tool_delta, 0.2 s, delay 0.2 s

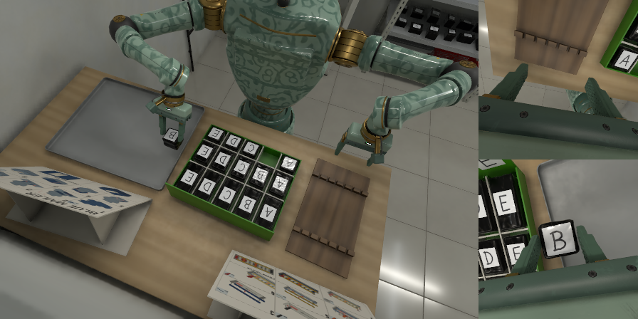R -193 756 517, -14 92 -36, -92 1 38, 56. L 381 700 414, 1 100 0, -93 1 36, 89. Base. Camera 880, 4 87 49, 100 -4 0

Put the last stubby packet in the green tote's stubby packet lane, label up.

R471401490500499500497 L500500500500500500500 B500500500
